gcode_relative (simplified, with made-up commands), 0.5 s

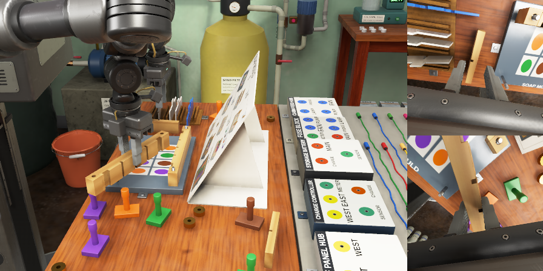R 343 -205 116, 0 -1 -100, 84 -54 0, 23. L 385 164 106, 0 0 -100, -19 -98 0, 34. Base. Camera 507 -1091 624, 1 89 -45, 100 -2 -2

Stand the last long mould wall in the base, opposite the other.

T1 G91 G1 X-24.7 Y109.8 Z-0.7 A-0.1 B-0.1 C17.2 S0.4
